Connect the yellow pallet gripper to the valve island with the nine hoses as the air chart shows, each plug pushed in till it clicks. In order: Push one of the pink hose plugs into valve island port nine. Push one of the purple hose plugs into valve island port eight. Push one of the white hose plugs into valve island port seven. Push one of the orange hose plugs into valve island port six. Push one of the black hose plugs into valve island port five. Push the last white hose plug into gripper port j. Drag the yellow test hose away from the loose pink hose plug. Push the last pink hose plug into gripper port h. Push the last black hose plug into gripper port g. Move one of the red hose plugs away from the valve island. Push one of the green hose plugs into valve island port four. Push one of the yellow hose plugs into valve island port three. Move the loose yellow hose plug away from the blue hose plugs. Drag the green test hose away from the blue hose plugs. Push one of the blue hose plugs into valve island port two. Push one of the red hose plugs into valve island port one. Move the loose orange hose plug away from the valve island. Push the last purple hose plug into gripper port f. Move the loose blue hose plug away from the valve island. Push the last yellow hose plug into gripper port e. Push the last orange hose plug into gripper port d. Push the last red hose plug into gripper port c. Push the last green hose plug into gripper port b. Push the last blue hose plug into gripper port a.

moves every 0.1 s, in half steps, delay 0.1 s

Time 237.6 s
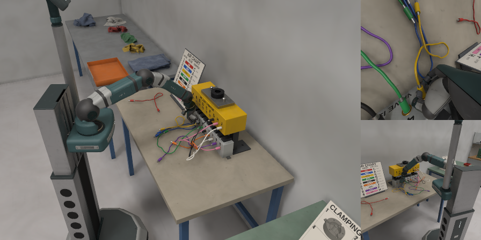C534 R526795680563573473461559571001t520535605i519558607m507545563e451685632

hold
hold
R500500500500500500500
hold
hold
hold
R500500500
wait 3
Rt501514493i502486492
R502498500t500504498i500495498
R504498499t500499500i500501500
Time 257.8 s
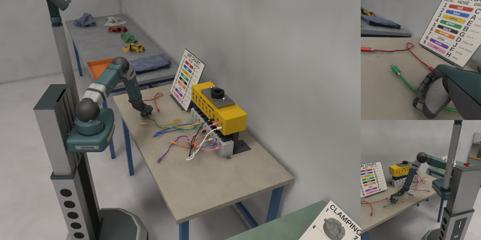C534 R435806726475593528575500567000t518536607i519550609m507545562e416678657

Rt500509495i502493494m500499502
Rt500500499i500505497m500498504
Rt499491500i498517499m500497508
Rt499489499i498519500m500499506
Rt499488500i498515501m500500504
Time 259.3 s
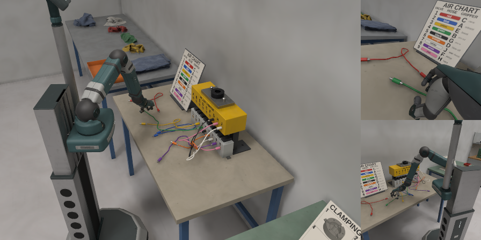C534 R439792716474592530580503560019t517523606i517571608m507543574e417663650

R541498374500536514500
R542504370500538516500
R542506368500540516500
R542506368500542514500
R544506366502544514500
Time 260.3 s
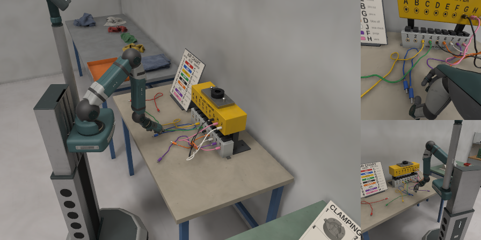C534 R458793656482584551597524496019t517523606i517571608m507543574e439655628

R509502480
hold
hold
R500502502494506513500t500502500i500497500
R497504505488514528500i501498499
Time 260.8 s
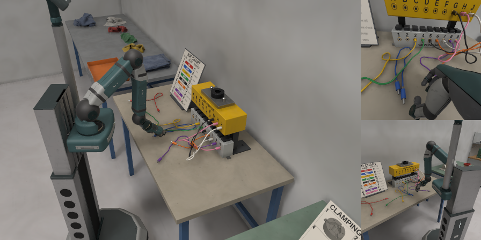C534 R458793653481584551596528490018t517523606i517570608m507543574e440655626

R495504509480524544500t500506499i501494498m500500497
R494504511472532555500t499501500i500498500m499500500
R492504513461540563500t500504499i500495499m500500498
R490504514451544564500t500499501i500502501m500500502
R490506516443546562500m500500501
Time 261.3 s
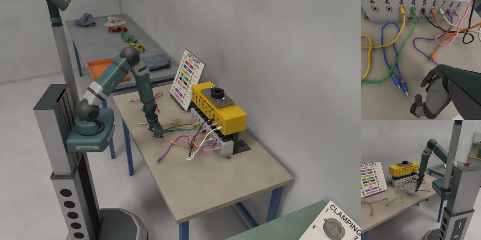C534 R455795656454580538564560451011t517528606i518565607m506543573e437653627

R489506518436544557500
R487508518429542550500
R487510518426538542500
R487512518426530534500
R488512514431524527500
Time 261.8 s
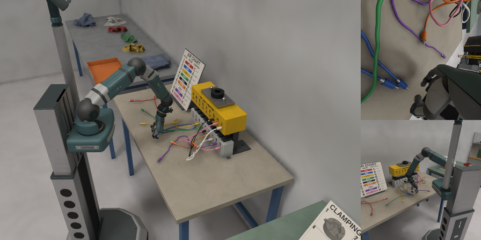C534 R452796659433572514518535408014t517526607i518568607m506543574e441671637

R489510510444516519500
R493508505459510512500
R496504503479504507500
hold
hold
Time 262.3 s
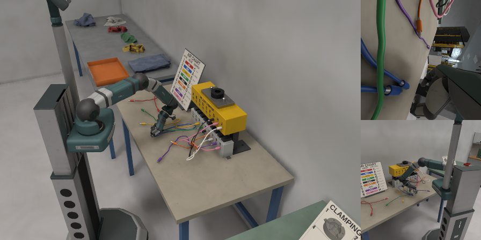C534 R449798661424565496505500400014t517526607i518568607m506543574e443697645

hold
hold
R502518500
R502534500
R502540500
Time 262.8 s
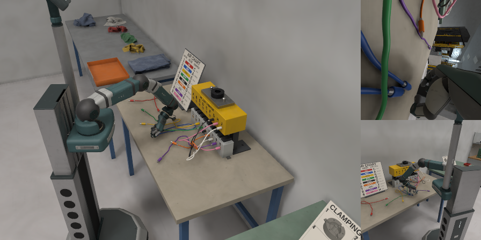C534 R449801661424565496505500400014t517526607i518568607m506543574e443701645

R504532501
R511520506500502498500
R518508509
R520502511
R520500513500502500500
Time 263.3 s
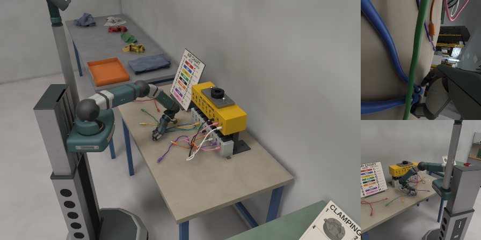C534 R453806663424565497504500400014t517526607i518568607m506543574e443709644

R518502511
R515502508t501499500
R509502503
Rt501499500
R502502500i499500500
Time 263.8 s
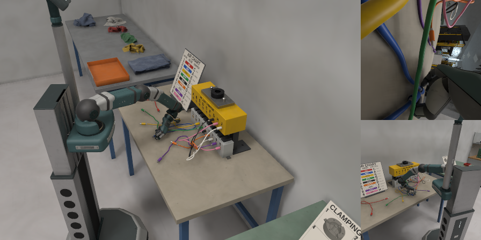C534 R456806665424565497503500400015t517526606i518568607m506543574e444714643

Rt501499500
hold
hold
Rt501504500i500495500
hold
R500502498500500500500i501495500
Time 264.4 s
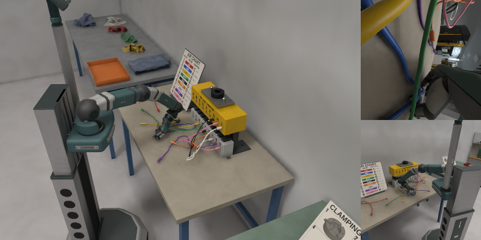C534 R456806665424565497503500400013t517527606i517566608m506543574e444714643

Rt501503500i501495500
Ri501495500
Rt500502500i500495500
Rt500503500i500495500
Rt500503500i500495500
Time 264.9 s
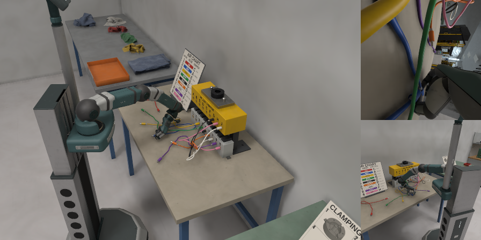C534 R456806665425566498503500400006t517531606i518561608m506543574e444714643

Rt500501500i500499500
Rt501506497i501493496m500500499
Rt502514492i503486491m500500497
Rt503519489i505481487
R500498498i504481487m500500497
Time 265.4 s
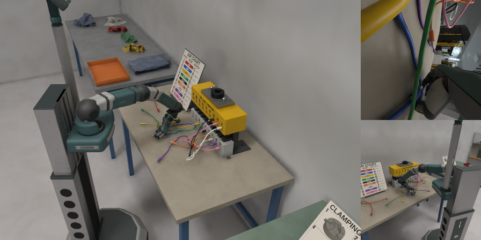C534 R456806665425566497503500400003t518534605i518559608m506543573e444714643

R500478498t502519489i504479487m500500497
R500454500t502518490i504481488m500500497
R500440500t501514493i503484491m500500497
R500444500t500510495i502488493m500500497
R500466500t500508496i502490494m500500497
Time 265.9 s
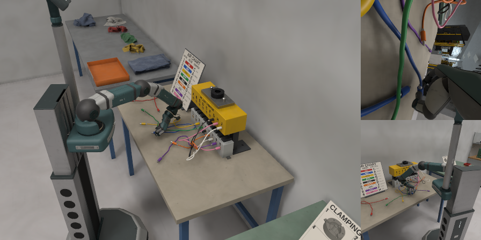C534 R456798665425566498503500400002t518534606i518559609m506543568e444705644

Rm500500497
Rm500500497
hold
Rm500501499
hold
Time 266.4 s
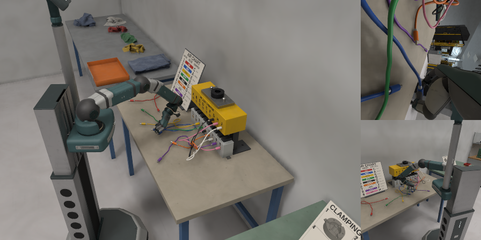C534 R456794665424565498503500400002t518534606i519559609m506543563e444701644

hold
hold
hold
hold
hold
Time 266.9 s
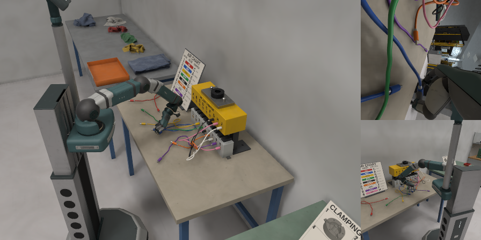C534 R456794665424565497503500400003t518534606i519559609m506544563e444701644

hold
hold
R480492489510494500500
R460484478520488501500
R442470468537478502500t500509496i502488493m500501500
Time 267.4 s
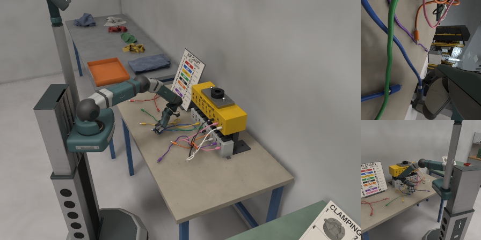C534 R453793663424565498506505400003t518534606i519559609m506544563e443692644

R436464467551466504500t500511494i502487491
R461458482566454506500t501514493i503485490
R494458501572444507500t502516492i502483488
R523460517572436505500t502517490i502481486
R538462524569428501500t503520488i505480485
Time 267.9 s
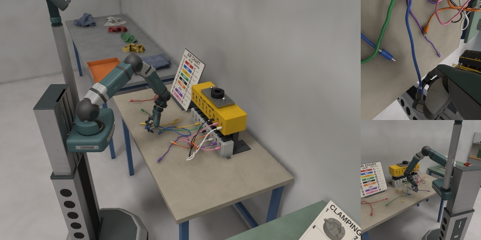C534 R444784659421561503535549420003t517534606i518559608m506545563e437665638

R542462526564422494500
R542462526559420489500
R547468529552416484500
R554478532544412481500
R562490535535410480500
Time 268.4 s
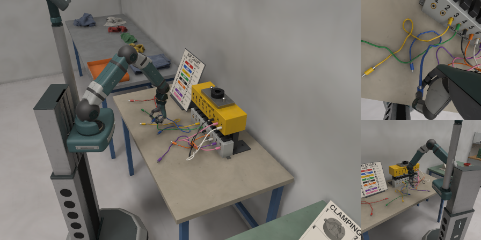C534 R457775666432571481571570507003t518534606i518558608m506545563e432650629

R570498536529410477500
R574502535524408472500
R574504533519406469500
R572506531515408463500
R570510532510410460500
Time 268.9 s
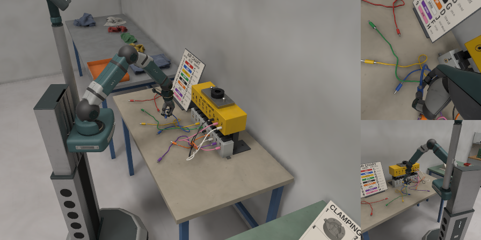C534 R478775674479589459548546575002t518534606i518558608m506545563e434652629

R565512528504410459500
R563514525499410456500
R560518523493410453500
R560522521488412451500
R558524519486418450500t501519489
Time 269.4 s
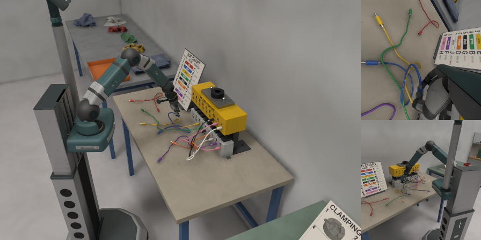C534 R498778682547583470491539592002t518534606i518558608m506545563e437657631

R555528518484424450500
R551540516486444460500
R547554515490464473500
R536560513494484487500
R526554508
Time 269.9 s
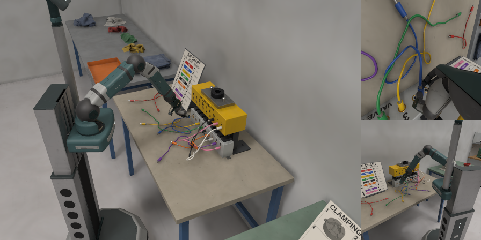C534 R512786687580559494464556575002t517535606i518558608m506545563e442667634

R513532504
Rt502517491i504482487m500500499
Rt502515492i504483488
R498500500t501511495i503487491m500500498
R500500500500498498500t500507497i502490493
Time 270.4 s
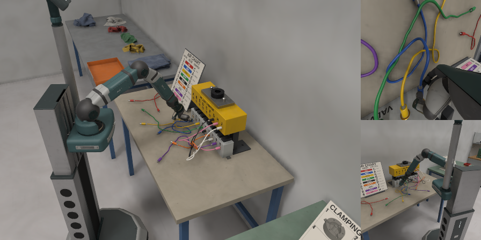C534 R515793688582558495464558573002t518534606i518558608m506545562e445675636

R504500501496494499500m501500500
R509500503491490497500m500500501
R510500502490488498500
R510500502491488497500
R510500502493492497500
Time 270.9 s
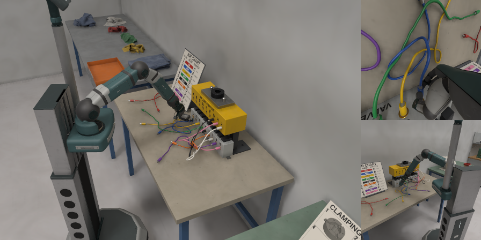C534 R517793689583556497460562568003t517534606i518558608m506545562e445676636

R510500502
R511500504
R509500505
R507502505t500509496i502489493
R505502507t501511495i503487492
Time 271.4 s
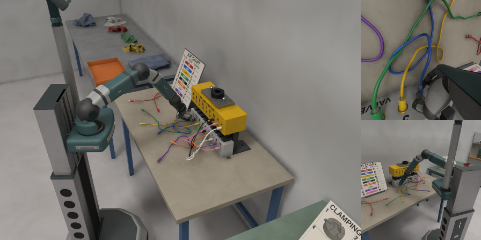C534 R520793690584555499459564565003t518533606i518558608m506545562e446678636

Rt501514493i503485490
Rt501516492i504484489
Rt500518490i504482487
R502502502t500520488i504481485
hold
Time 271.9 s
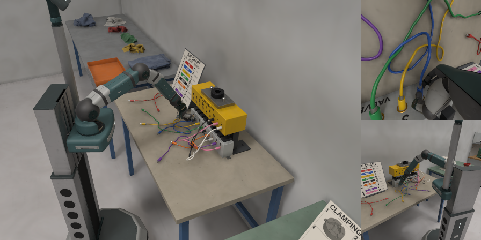C534 R520793690584555499459564565003t519533606i518558608m506545562e446678636

R507500505
R511500508i504480486
R516500510
R520500513
R522498513
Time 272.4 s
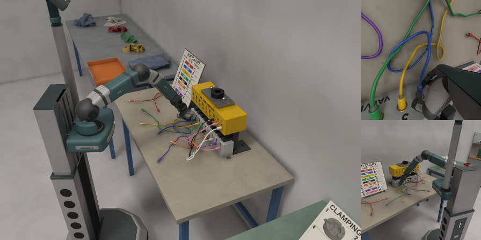C534 R521793691583555498459564565003t519533606i519558608m506545562e446679636

R520498511
R520498511t501521487i504481487
R520498511
R513498508
R505500503
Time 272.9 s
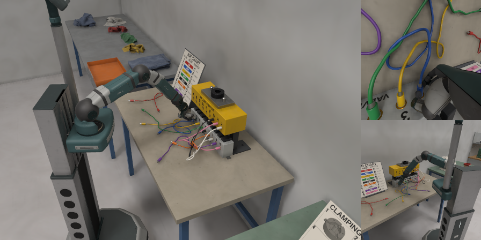C534 R523793692583555498459565564003t521534606i518559608m506545562e447681636

R502500502
R500500500
R500502500
R500502500
hold
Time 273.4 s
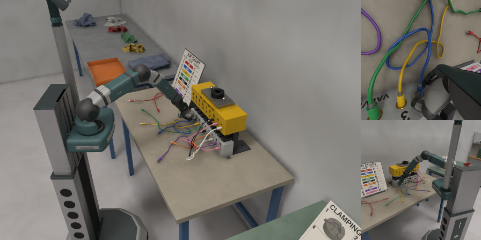C534 R522793692584555498459564565003t521534606i518558608m506545562e447680636

hold
Rt499511494i502489494
Rt501500500i500499500
Rt500498500i500502500
Rt500495501i499504500
Rt498492500i499510500m500499503
Rt497492501m500498507
Rt497497500i499505500m500498507
Rm500499507
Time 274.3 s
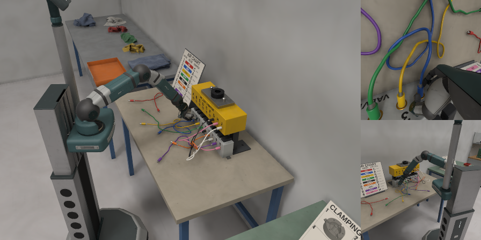C534 R522794692584555498459564565016t519525607i517568608m506543567e447680636

R490492500500498500500m500500505
R473482498m500501504
R457470495500496500500
R443458487500496500500
R438456491505506505500
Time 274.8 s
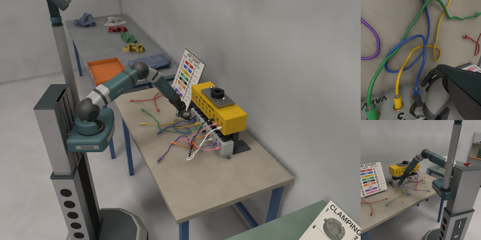C534 R516789691584555500458564564015t517526607i517568608m506544574e443671636

R434462508515522516500
R436472532524542527500
R440484554532558536500
R439490566537570543500
R438496568539574544500
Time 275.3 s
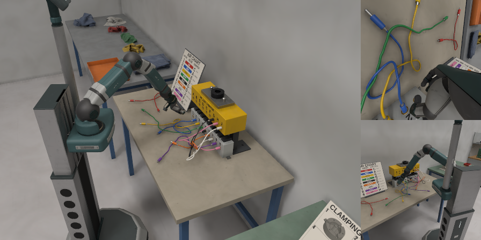C534 R499782698568572488472541587015t517526607i517568608m506544574e435663638

R440502568537574545500
R441510566535574545500
R441516566536576547500
R439520562536576547500
R439522560536574547500
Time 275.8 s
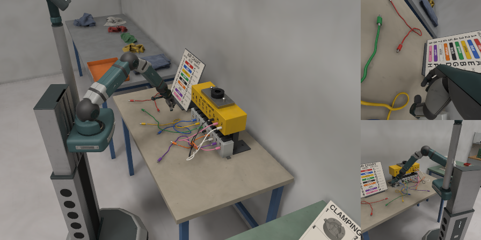C534 R482785715520597485528509596015t517526607i517568608m506544574e430668645

R441524560534574547500
R446522555529570546500
R451518548527560540500
R459514537521548531500
R470508527516536524500
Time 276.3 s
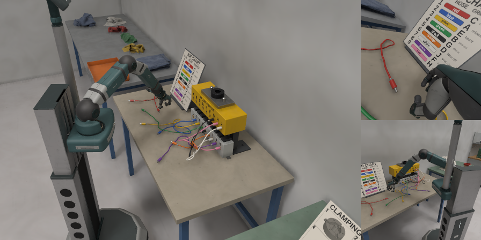C534 R466791730479597513576508564015t517526607i517568608m506544574e426674650

R482504517510522515500
R491502507505510507500
hold
R500500498500500500500
hold
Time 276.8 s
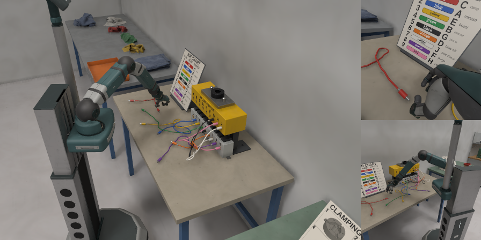C534 R463791733472593522584512553015t517526607i517568608m506544574e425675651

R493510507504498497500
R481528523509494495500
R471546535513492492500
R468556541515492492500
R473556533513494494500
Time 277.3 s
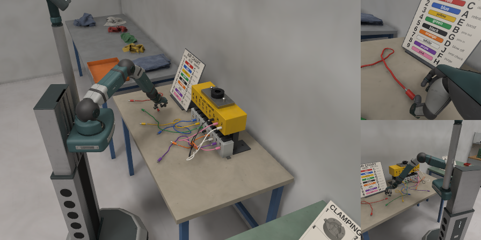C534 R458798739475593527582505557015t517526607i517568608m506544574e424680654

R484550517510496496500
R493534507
hold
hold
R500504498500500500500
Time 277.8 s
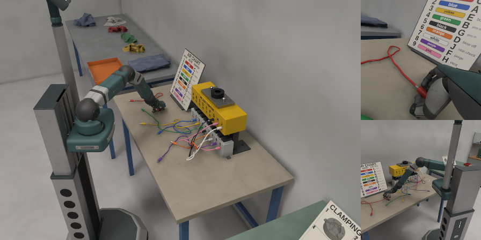C534 R456807742477592531580500560015t517526607i517568608m506544574e423691657

Rm500500501
hold
Rt500505500i501495500
hold
Ri501495500
Ri500496500
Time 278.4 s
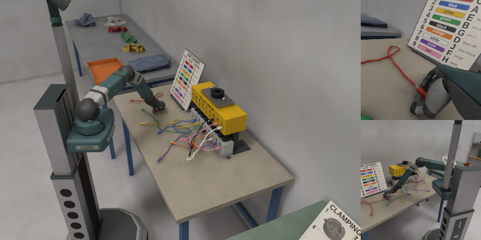C534 R456807742477592531580500560010t518529606i518564608m506544574e423691657

hold
Rt500502500
Rt500503500
Rt500504498i501494497m500500499
Rt500508496i502489495m500500497
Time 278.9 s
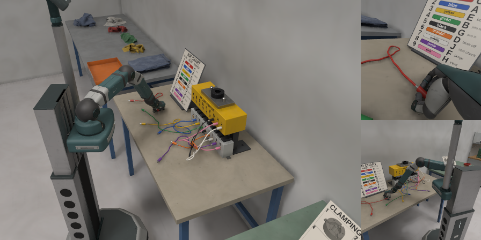C534 R456807742477592531580500560006t518532607i518561608m506544574e423691657

Rt500509495
R500500500495494497500t500508497m500500497
R500500500488484490500t500506498i501494498m500500497
R500500502481470481500t500503499i500496499m500500497
R498500502476458473500t501500500i500499500m500500497
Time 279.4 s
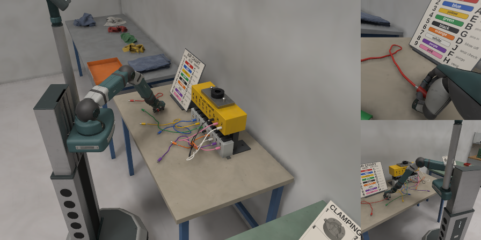C534 R456807742479595524575499566003t518533606i518558607m506544569e423691657

R498500502475452469500m500500497
R498500502477448467500m500500499
R498500500479448467500t499500500m500500501
R498500500482446464500
R498500500488446461500t499499500i500499500m500500503
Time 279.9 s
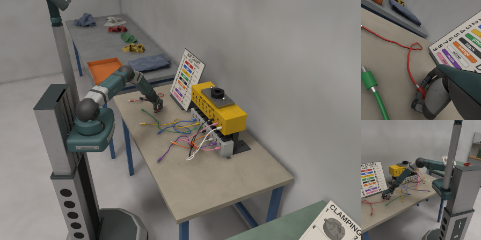C534 R456807742500600501543499590004t519533606i518559608m507544567e422692658

R498502502492448461500
R498502502496450458500m500499503
R496502501499450456500t500501499i500499500
R496502499503452453500t500502499i500498500
R498504498507456452500m500501499
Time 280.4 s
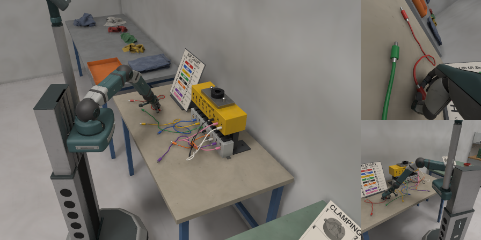C534 R457806742541591505491499600004t518532606i518559607m507543571e419690659

R498504498509464454500m500501498
R498504498510472460500
R500504498506482473500t499500500
R500504498502492488500i500499499
R502504498501498496500t500499500m500500501
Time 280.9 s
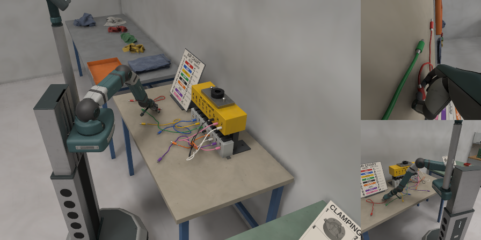C534 R458806743565572524465500594004t518533606i518559608m507544569e418691660

Ri500499500m500500502
Ri500498500
R500504500t500503499i500496499m499500500
Rt501508497i502492496m500500498
Rt502515493i503486492m500500497
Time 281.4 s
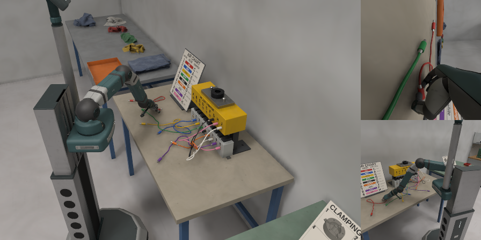C534 R458806743566571525465500594004t518532606i518559607m506544570e418692660

Rt503520489i504481488m500500497
Rm500500497
R502492498t503520489m500500497
R502468498i504482489m500500497
R500446500t503519490i504483490m500501498
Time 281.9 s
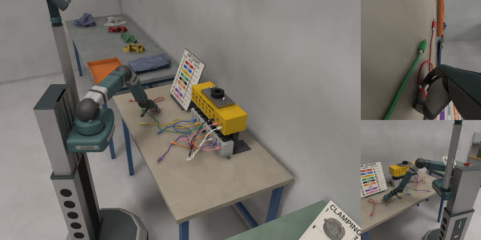C534 R458805743566571524465501594001t518534605i519557607m506544565e418689659

R500440500t502515492i503486492m500501498
R500452500t502511495i502490495m500501498
R502476500t501508496i501492496
hold
hold
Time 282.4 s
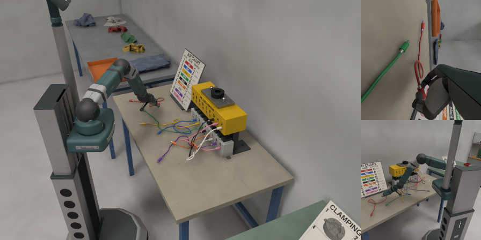C534 R458794743566571525465500594002t518534606i518558607m506545562e417681658

hold
R518494483491500497500
R541488461483500497500
R565480439475502494500t501510495i502490495m500500501
R583476422469500495500t501509496i502491496
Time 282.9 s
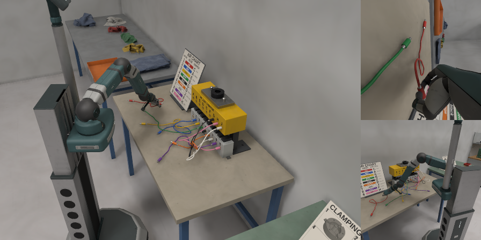C534 R464792737567572519465508593002t518534606i518558607m506545562e421677655

R594470413463500496500t501511494i502489494
R599468410461500498500t502513493i503487493
R603468407462500500500t502515492i503485491
R605472405464498502500t503517490i504484490
R603480405464498506500t502519488i504482488
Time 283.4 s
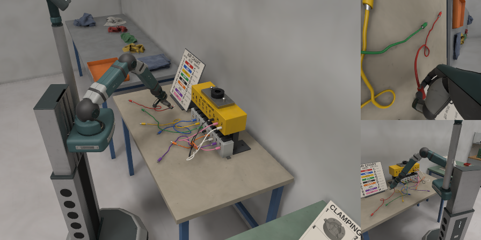C534 R485786716569572498465536587002t518534606i518557607m506545563e429669646

R600492412467498507500t502520488
R584518438477498508500
R564544468486500504500t503520488
R543556491
R529552502498502500500
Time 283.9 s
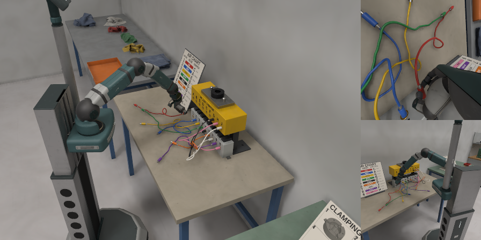C534 R508789698565573482461554575002t518534606i519557607m506545563e442678640

R517530503
Rt503518489i504483489
R500500500t502516491i503484490m500500499
Rt501512494i502488493
Rt501508496i502491496
